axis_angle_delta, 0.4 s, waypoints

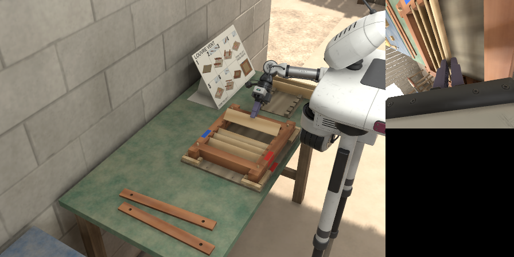R 559 -138 110, 0 71 -71, 0 -71 -71, 7. Base. Camera -38 1237 1171, 45 -66 -60, -84 -53 -4

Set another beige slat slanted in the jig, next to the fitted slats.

position: 0.0 1.3 -1.1; gripper: 0.0
base: 0.0 0.0 0.0
